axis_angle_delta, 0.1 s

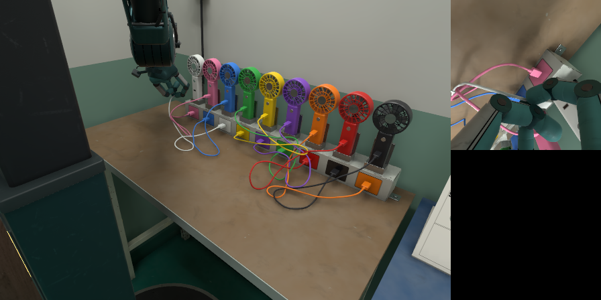R 385 326 101, 41 0 -91, 91 4 41, 15, tips 0 29 104, 8 5 132, -8 5 131. Base. Camera -181 -419 439, 64 58 -50, 68 -73 1

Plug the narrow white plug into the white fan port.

position: 1.7 -0.1 -0.4; rotation: 0.00 0.86 -0.51 2.9; gripper: 0.0; thumb: 0.0 0.0 0.0; index: -1.2 -0.7 -1.2; middle: 1.2 -0.7 -1.1
base: 0.0 0.0 0.0
